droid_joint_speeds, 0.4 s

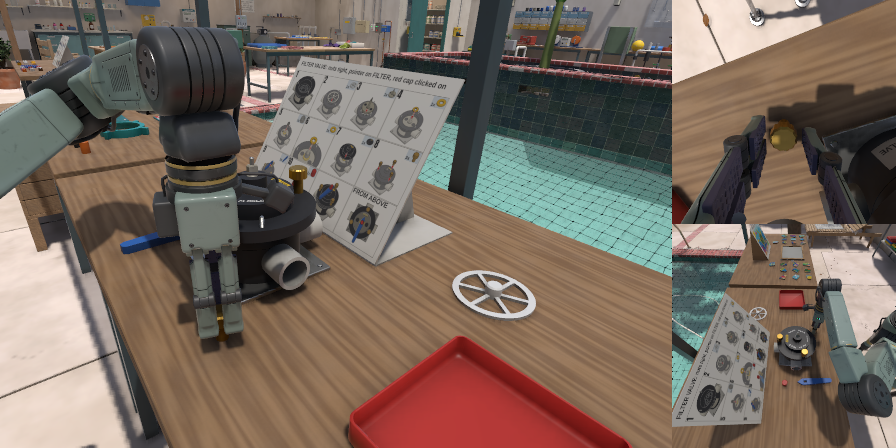R joints -49 103 65 132 63 98 -68, 520 -111 45, -1 0 -100, 34 94 -1, 37. Torso joints 567. Camera 395 -466 331, 56 69 -45, 79 -62 3

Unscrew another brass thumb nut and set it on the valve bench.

[0.00, 0.01, -0.02, -0.01, -0.02, 0.02, 0.03, 0.69, 0.000]
